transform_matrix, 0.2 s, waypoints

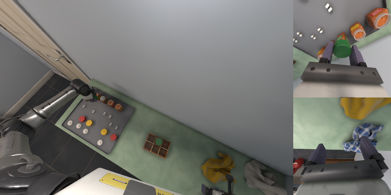R 50 -400 171, 0 0 -100, 0 -100 0, 94. L 390 469 150, 0 0 -100, 87 49 0, 46. Base. Head 15 69. Camera 214 14 883, 35 9 -93, 26 -97 0
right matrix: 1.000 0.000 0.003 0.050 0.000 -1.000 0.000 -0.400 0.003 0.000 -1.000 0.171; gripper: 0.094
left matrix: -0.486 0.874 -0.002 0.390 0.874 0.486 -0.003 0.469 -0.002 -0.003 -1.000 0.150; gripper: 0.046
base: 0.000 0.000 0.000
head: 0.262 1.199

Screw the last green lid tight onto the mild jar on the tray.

right matrix: 1.000 0.000 0.003 0.050 0.000 -1.000 0.001 -0.400 0.003 -0.001 -1.000 0.171
left matrix: -0.604 0.797 -0.002 0.412 0.797 0.604 -0.002 0.446 0.000 -0.002 -1.000 0.159; gripper: 0.036
head: 0.263 1.199
